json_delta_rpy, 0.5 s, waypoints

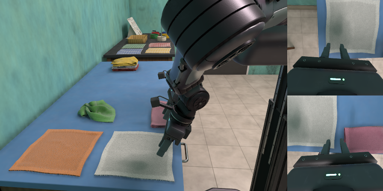R 339 -54 856, 42 4 -91, 10 -99 0, 32. L 347 166 855, 42 -4 -91, -9 -100 0, 32. Base. Camera 324 715 1285, 12 -91 -41, -99 -12 -4

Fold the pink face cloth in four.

{"right": {"position": {"x": 1.7, "y": -10.4, "z": -1.3}, "rotation": {"roll": -1.9, "pitch": 2.5, "yaw": 12.2}}, "left": {"position": {"x": 49.5, "y": 10.0, "z": -4.3}, "rotation": {"roll": 0.0, "pitch": 3.9, "yaw": 1.7}}, "base": {"forward": -0.1, "left": 0.2, "turn_left": 0.0}}
